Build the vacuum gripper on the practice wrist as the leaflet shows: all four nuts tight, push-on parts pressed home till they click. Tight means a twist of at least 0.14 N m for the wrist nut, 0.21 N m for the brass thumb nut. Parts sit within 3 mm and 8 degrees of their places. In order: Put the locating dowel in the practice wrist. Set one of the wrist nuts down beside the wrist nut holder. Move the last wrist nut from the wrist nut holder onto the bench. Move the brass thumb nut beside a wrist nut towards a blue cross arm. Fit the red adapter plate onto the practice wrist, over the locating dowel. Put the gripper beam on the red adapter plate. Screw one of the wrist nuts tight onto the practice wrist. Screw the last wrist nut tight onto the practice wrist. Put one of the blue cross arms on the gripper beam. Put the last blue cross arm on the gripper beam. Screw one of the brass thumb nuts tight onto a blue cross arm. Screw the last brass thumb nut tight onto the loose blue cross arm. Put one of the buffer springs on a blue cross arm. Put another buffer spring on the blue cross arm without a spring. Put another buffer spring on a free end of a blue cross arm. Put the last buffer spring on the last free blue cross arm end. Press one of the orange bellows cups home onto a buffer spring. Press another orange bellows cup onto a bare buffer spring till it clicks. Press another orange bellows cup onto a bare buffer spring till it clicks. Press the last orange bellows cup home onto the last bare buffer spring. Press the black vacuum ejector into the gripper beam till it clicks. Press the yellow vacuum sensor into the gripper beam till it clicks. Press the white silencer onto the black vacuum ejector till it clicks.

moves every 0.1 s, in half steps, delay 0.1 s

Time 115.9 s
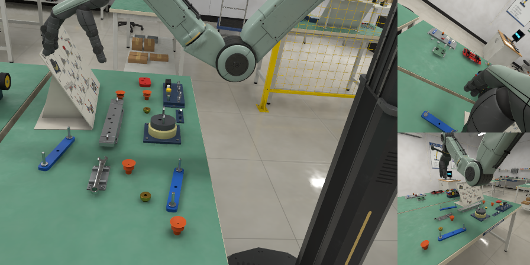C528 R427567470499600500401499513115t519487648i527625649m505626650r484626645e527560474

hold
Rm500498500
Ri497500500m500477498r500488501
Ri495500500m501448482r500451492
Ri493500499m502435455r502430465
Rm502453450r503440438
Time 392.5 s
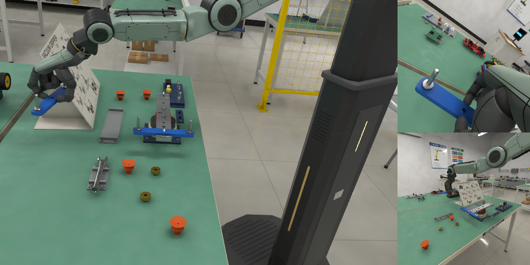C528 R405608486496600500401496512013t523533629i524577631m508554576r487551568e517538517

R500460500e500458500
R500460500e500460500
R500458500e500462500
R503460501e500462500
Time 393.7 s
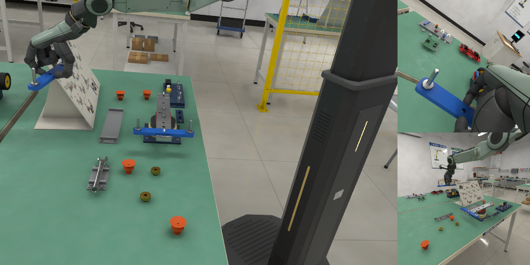C528 R405591486496600500401496512013t523533629i524577631m508554576r487551568e517519517

R533510532500516500500
R547518547500522500500t502514494r500501500
R553518557500528500500
R561524566502530499500
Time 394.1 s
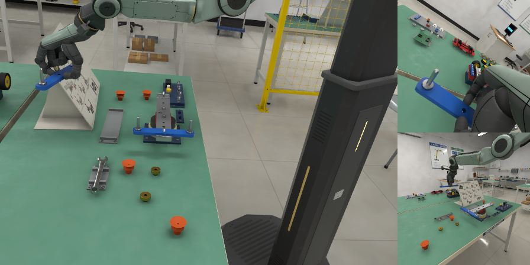C528 R411593492495600500403495522013t523533629i524577631m508554576r487551568e524531520

R566526570502534499500
R569528573502536499500
R570528574502536499500
R571528576501536497500
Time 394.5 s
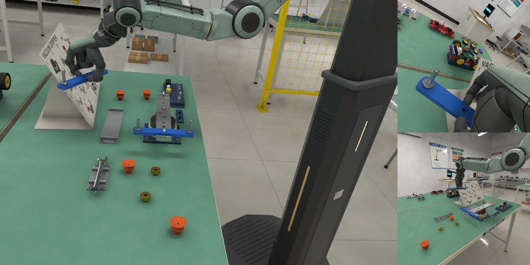C528 R426600509495600502413495549013t524533629i524576631m508554576r487552568e540549527

R570528577501536497500
R570528577502536499500
R571528576502538499500
R571528576501538497500
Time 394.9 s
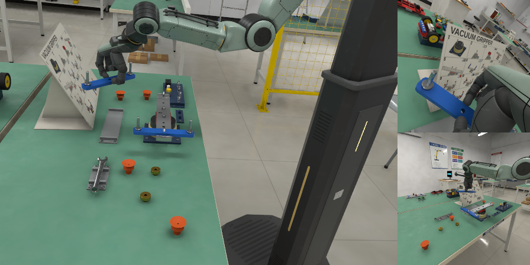C528 R440605524496600502427496568013t524533629i524576631m508554576r487552568e549556531

R570528574501536497500
R570528574503536498500
R569526575502536499500
R570526577501536497500
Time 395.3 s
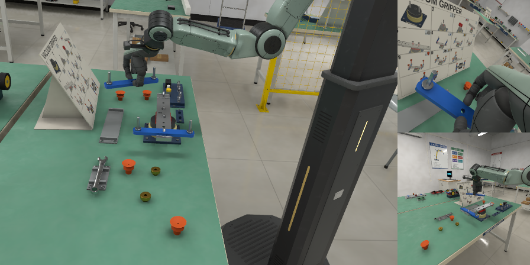C528 R457612543497600503451496587013t524533629i524576631m508554576r487552568e561563538

R571528576501538497500
R569530573502536499500
R564532569502534499500
R553532557502530499500
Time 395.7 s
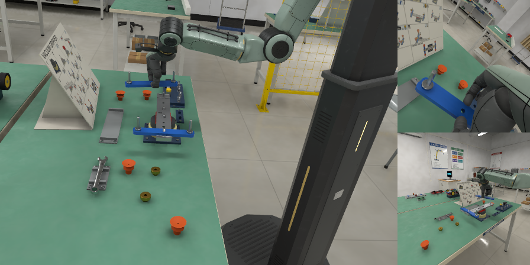C528 R472619560498600503477496597013t524533629i524576631m508554576r487552568e570566543

R534530538502522499500
R520524521502514499500
R508512509
hold
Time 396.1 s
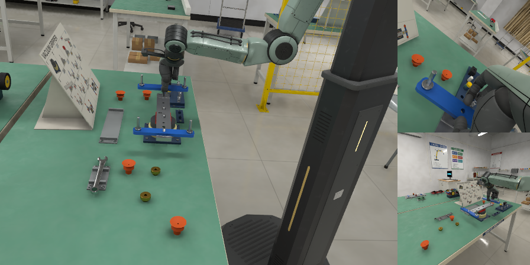C528 R479625567499600504491496600013t524533629i524576631m508554576r487552568e572567544

hold
hold
R501506502492496502500
R502514503486492504500
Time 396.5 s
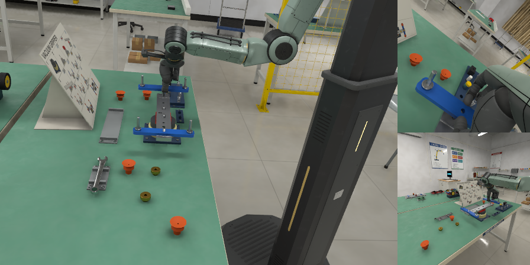C528 R479625567499600503491496600013t524533629i524576631m508554576r487552568e571567544

R502516503489494502500
R501514502
R500510500
hold
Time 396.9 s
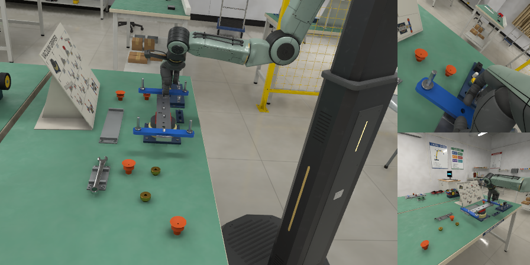C528 R479629567498600497488503599013t524533629i524576631m508554576r487552568e574567546

hold
hold
R500506500
R500514500
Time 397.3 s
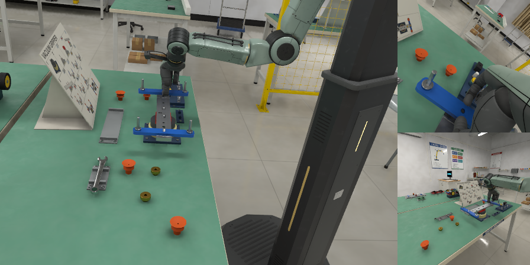C528 R479629567498600497488503599013t524533629i524576631m508554576r487552568e574567546

R500514500
R500510500
R500504500
hold
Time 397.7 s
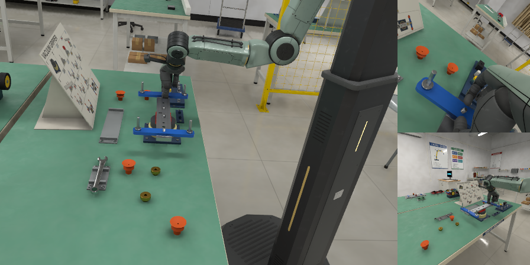C528 R479632567498600497488502599013t524533629i524576631m508554576r487552568e574567546

hold
R500502500t500508497i501492497
Rt500501500i500499500
Rt500499500i500501500
hold
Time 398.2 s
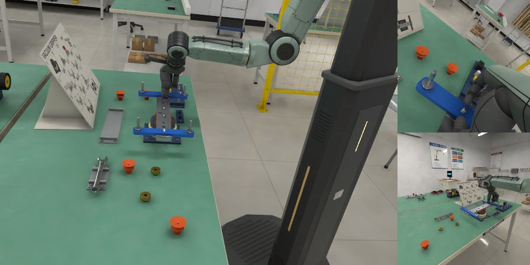C528 R479632567498600497488502599013t524533630i524576631m508554576r487552568e574567546

Rt500499500i500501500
Rt500498500i500502500
Rt500494501i499506500m500500501r500500501
Rt499490500i498512500m500499506r500498505
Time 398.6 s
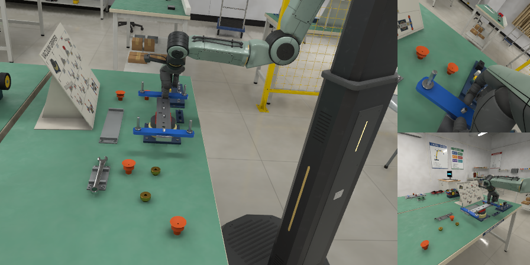C528 R479632567498600497488502599016t524531630i524578630m508554576r487552568e574567546

Rt499493500i498512500m500498509r500497508
Rt498497499i499506500m500498509r500497508
Rt499502499i500499500m500500507r500499506
Rr500500504
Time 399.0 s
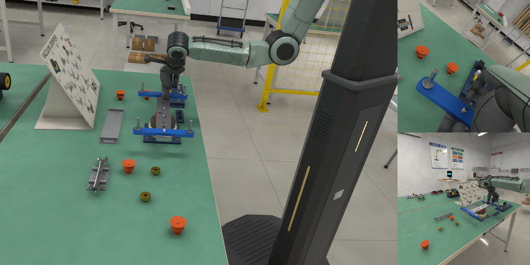C528 R479632567498600497488503599029t523523629i522590630m508552586r487549576e574567546

Rm500501503
hold
R500492500t500501500
R500478500
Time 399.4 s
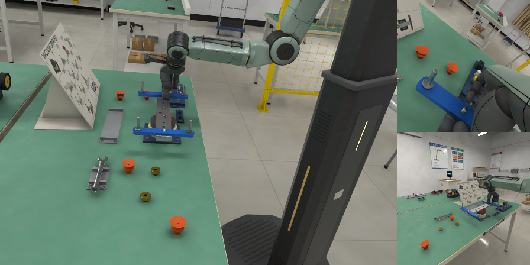C528 R479632567498600497488503599026t522525629i522587630m508553589r487549579e574567546

R500472500r500499501
R500474500
R500480500
hold
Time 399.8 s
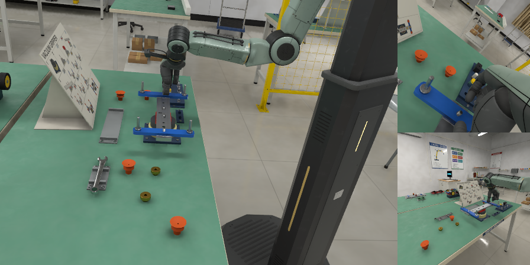C528 R479626567498600497488503599025t522526629i522587630m508553589r487548580e574567546

hold
hold
Rt500499501i500501502m499500501
Rt500494510i500509512m499501514
Rt501480518i502523519m498517541
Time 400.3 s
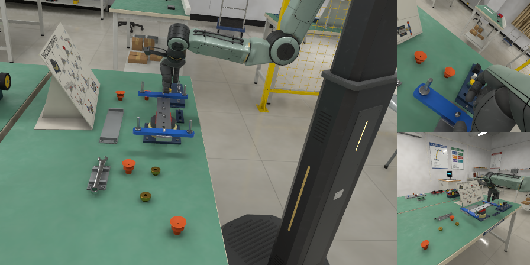C528 R479626567498600497488503599025t522526629i522587631m508553590r487548580e574567546

Rt499469517i504532515m499543554
Rt500469508i507526506m501568543
Rt497481501i507513500m502550519
Ri505504499m502530502
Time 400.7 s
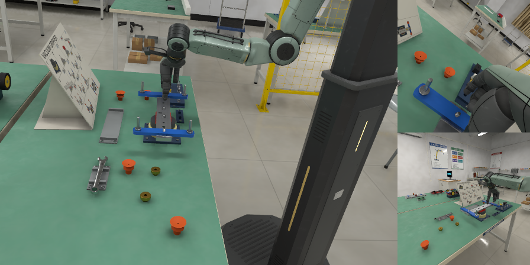C528 R479626567498600497488503599093t522496649i526621650m506593647r487548580e574567546

Rt498497500m501512500
hold
hold
Rm500501500
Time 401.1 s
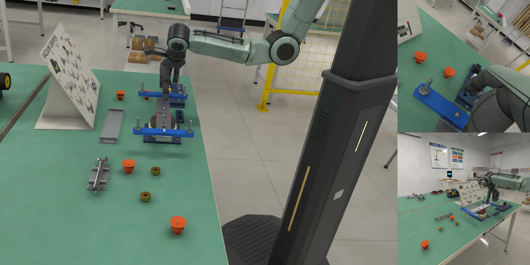C528 R479625567498600497488502599115t520487647i531621651m508625650r487548580e574567546

R503490493500492500500t500508501i500500499m500497499
R506470483500480500500t500511501i500496499m500493499
R512460462500468500500t500513501i500494499m500490500
R521462438503456501500t500511500i500494498m500489500
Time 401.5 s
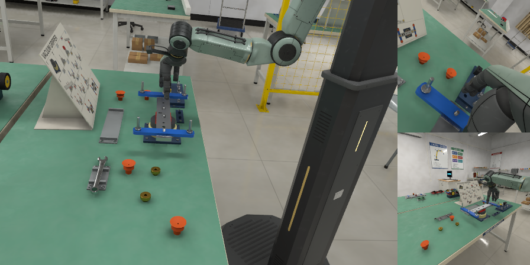C528 R479622566498600497480502598107t520494649i530618651m508622650r487548580e576568546

R526470419503448501500t499511500i500493499m500489500
R525476410500446500500t499511500i500492500m500489500
R524482408500446500500t500511500i500490500m500489500
R521486406500444500500t500511500i500489500m500489500
